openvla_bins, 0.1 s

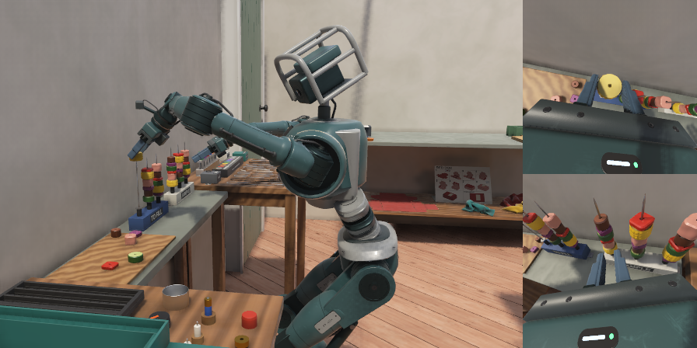R -254 -59 1796, -84 54 -10, -24 -19 95, 16. L -393 -65 1457, -67 69 27, 17 -21 96, 41. Base. Camera 1264, 0 -98 -21

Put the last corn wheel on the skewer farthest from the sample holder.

128 128 128 128 128 128 38 129 133 129 128 128 128 89 128 128 128
